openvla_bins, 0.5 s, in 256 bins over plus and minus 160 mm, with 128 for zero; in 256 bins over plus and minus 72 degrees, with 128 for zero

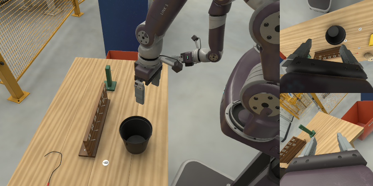R 165 -180 1064, -83 2 55, 53 -25 81, 69. L 28 -8 702, 0 70 71, -53 60 -59, 94. Camera 782, 0 -70 -71

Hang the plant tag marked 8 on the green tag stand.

150 113 141 127 131 131 188 128 128 128 128 128 128 255
